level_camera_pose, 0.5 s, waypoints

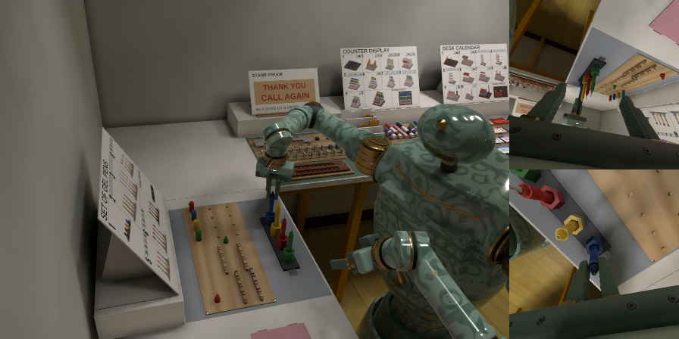R 98 780 1111, 0 100 0, -98 0 20, 15. L 266 704 750, -34 71 62, -88 0 -48, 80. Base. Camera 901, 3 53 85, 100 -5 0
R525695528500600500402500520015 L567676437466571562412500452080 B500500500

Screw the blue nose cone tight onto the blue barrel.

R525695528500600501480499598008
